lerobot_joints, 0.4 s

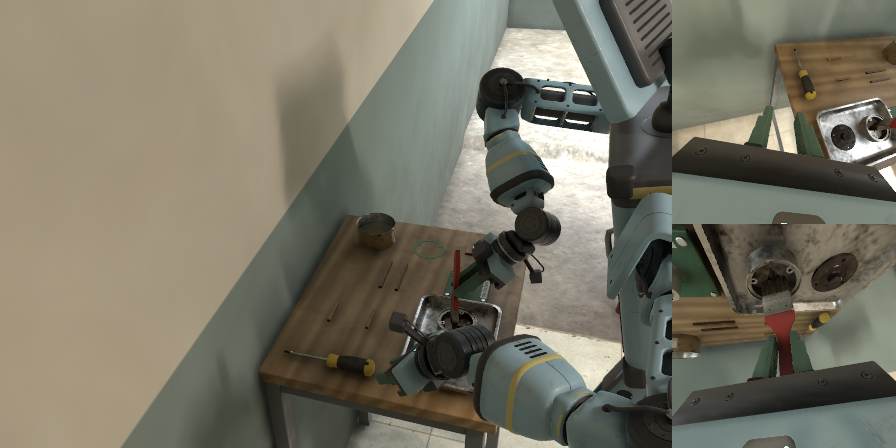R joints 112 1 -120 124 -144 78 -60, 376 55 121, 67 24 -70, -33 94 0, 19. L joints 27 94 -28 128 -111 34 22, 438 367 180, 64 -30 -70, -42 -91 0, 30. Torso joints 496. Base. Camera 209 1133 1053, 30 -76 -57, -94 -33 -7
{"right_j1.pos": 112.0, "right_j2.pos": 1.3, "right_j3.pos": -119.6, "right_j4.pos": 123.8, "right_j5.pos": -144.1, "right_j6.pos": 78.2, "right_j7.pos": -60.0, "right_grip.pos": 17, "left_j1.pos": 27.0, "left_j2.pos": 93.5, "left_j3.pos": -27.7, "left_j4.pos": 127.6, "left_j5.pos": -111.3, "left_j6.pos": 33.6, "left_j7.pos": 22.2, "left_grip.pos": 28, "t1.pos": 495.7, "forward.pos": 0.0, "left.pos": 0.0, "turn_left.pos": 0.0}

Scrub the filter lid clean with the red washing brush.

{"right_j1.pos": 112.5, "right_j2.pos": 1.1, "right_j3.pos": -118.9, "right_j4.pos": 123.8, "right_j5.pos": -143.2, "right_j6.pos": 78.1, "right_j7.pos": -60.3, "right_grip.pos": 0, "left_j1.pos": 27.0, "left_j2.pos": 93.6, "left_j3.pos": -27.7, "left_j4.pos": 127.6, "left_j5.pos": -111.2, "left_j6.pos": 33.5, "left_j7.pos": 22.1, "left_grip.pos": 28, "t1.pos": 495.6, "forward.pos": 0.1, "left.pos": 0.0, "turn_left.pos": 0.0}
